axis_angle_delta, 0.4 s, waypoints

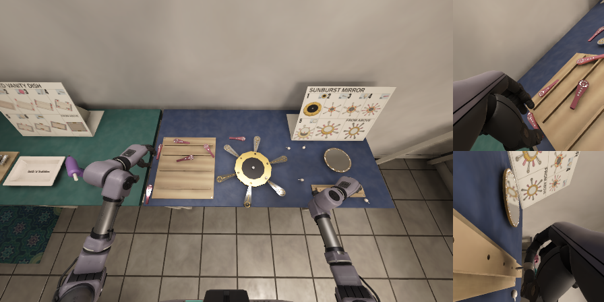R 347 -599 41, -21 -75 -62, 85 -45 26, 0, tips 14 35 107, 22 56 109, 5 45 63, -12 42 57, -28 40 51. L 472 351 134, 14 -3 -99, -96 26 -14, 34, tips 15 -22 125, 23 -72 125, 5 -71 125, -11 -40 66, -27 -38 59. Base. Head 0 66. Camera 220 0 786, 41 0 -91, 0 -100 0

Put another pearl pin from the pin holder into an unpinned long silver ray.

right position: 0.0 0.0 3.2; rotation: -0.87 0.45 -0.20 0.1; gripper: 0.0; thumb: 0.3 1.4 -0.6; index: -0.1 -1.4 -0.9; middle: 0.0 0.0 0.0; ring: 0.0 -0.1 0.1; little: 0.0 0.0 0.0
left position: 0.0 0.0 0.0; gripper: 3.5; thumb: 0.0 0.1 0.0; index: 0.0 0.0 0.0; middle: 0.0 0.0 0.0; ring: 0.0 0.0 0.0; little: 0.0 0.0 -0.1
base: 0.0 0.0 0.0
